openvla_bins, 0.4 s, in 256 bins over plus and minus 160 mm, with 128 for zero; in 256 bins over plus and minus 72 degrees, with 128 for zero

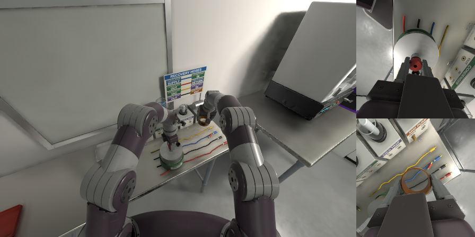R 168 -2 863, -1 47 88, 100 -3 3, 76. L -42 160 791, 0 73 68, -46 -60 65, 32. Base. Camera 817, 0 -73 -69

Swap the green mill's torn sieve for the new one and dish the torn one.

128 128 128 128 128 128 181 128 128 128 128 191 185 0 128 128 128
